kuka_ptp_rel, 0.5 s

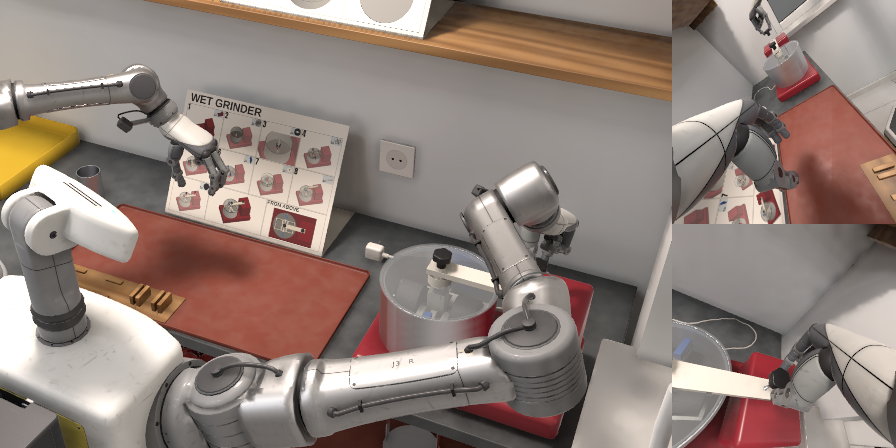R joints 96 91 -92 108 76 -62 60, 665 -478 290, 0 0 -100, 96 -29 0, 19, tips 14 24 134, 17 70 135, 7 49 67, -11 47 60. L joints 91 71 -80 97 127 -59 -39, 656 228 239, 0 -1 -100, -22 98 0, 54, tips 13 -16 134, 26 -85 136, 7 -86 136, -11 -44 71. Torso joints 710. Base. Camera -503 -682 1197, 72 37 -59, 46 -89 1

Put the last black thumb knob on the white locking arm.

R: PTP_REL {A1 -1.05, A2 0.13, A3 -0.26, A4 0.39, A5 -0.99, A6 1.00, A7 0.66}
R: GRIP(3.8)
R: SET_thumb({thumb_x 0.0, thumb_y 0.0, thumb_z -0.9})
L: GRIP(54.1)
